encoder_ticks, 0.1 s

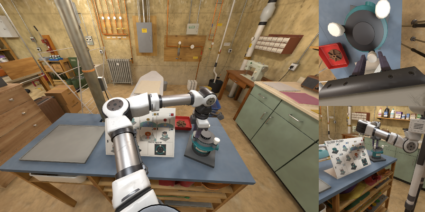R joints -30 104 85 110 75 90 11, 651 -205 175, -1 0 -100, -100 3 1, 35. Torso joints 671. Base. Camera 258 -1 630, 82 -1 -57, -1 -100 0
1704,3227,3014,3301,2902,3071,2175,35,671,0,0,2048

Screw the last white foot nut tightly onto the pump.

1700,3260,3034,3303,2880,3039,1851,35,671,0,0,2048
